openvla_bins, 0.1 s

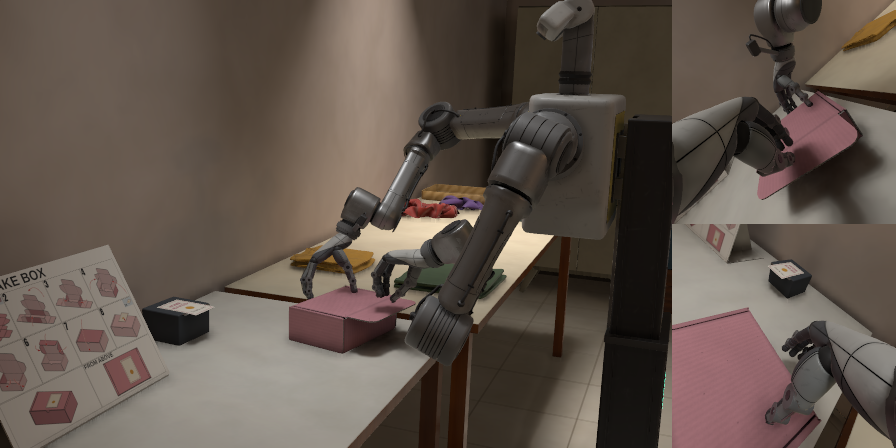R -10 170 2031, 16 99 -6, -99 16 2, 94, tips 10 -4 134, 25 106 135, 7 106 136, -11 107 131. L 126 164 1888, -34 88 33, 76 47 -46, 9, tips 17 -39 134, 24 -63 134, 6 -65 135, -11 -64 131. Base. Camera 1429, 2 -98 -19

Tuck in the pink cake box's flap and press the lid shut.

128 128 128 128 128 128 196 128 128 128 128 128 128 128 128 128 128 128 128 129 135 132 129 126 125 9 128 122 125 128 130 126 128 128 127 128 128 128 128 128 128
